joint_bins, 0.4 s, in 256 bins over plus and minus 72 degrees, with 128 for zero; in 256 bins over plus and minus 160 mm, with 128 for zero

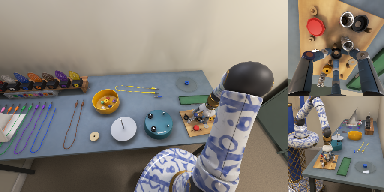R joints -2 39 -13 111 17 32 -38, 490 -58 27, 0 1 -100, 96 27 0, 30, tips 0 -22 147, 20 12 147, -20 12 146. Torso joints 586. Base. Head 19 52. Camera 11 175 753, 58 20 -79, 32 -95 0

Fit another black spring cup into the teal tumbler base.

128 128 128 128 128 128 128 22 128 132 126 122 124 125 133 125 125 128 128 128 128 128 128
